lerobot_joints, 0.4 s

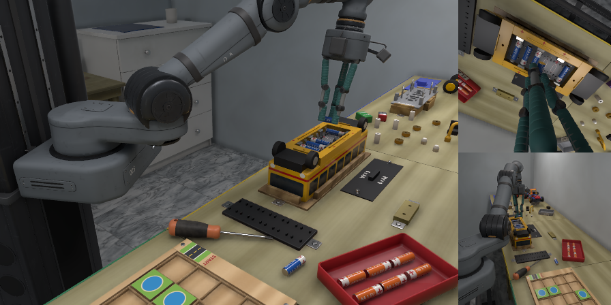R joints 0 -38 51 39 -49 127 135, 558 244 154, -12 -18 -98, -62 78 -7, 22. Torso joints 658. Base. Camera 467 -644 461, -16 89 -42, 98 17 0
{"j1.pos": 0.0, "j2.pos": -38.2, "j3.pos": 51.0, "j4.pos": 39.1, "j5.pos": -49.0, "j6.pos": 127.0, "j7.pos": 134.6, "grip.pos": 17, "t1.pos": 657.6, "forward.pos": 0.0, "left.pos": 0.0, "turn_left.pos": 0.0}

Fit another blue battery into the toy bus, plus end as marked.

{"j1.pos": 1.0, "j2.pos": -40.7, "j3.pos": 54.7, "j4.pos": 36.5, "j5.pos": -47.5, "j6.pos": 125.3, "j7.pos": 145.6, "grip.pos": 0, "t1.pos": 657.7, "forward.pos": -0.1, "left.pos": 0.0, "turn_left.pos": 0.0}
